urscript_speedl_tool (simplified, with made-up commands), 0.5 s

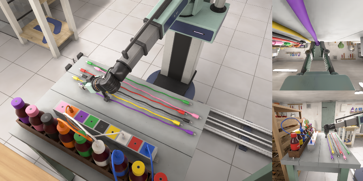R -276 838 666, -70 58 42, -52 0 -85, 15. Base. Camera 1666, -1 80 60, 100 1 0

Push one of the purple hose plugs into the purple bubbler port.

speedl(in_tool([-0.066, 0.033, -0.080, 0.08, 0.58, 0.56]), a=5)
rq_move(255)
set_base([0.000, 0.000, 0.000])
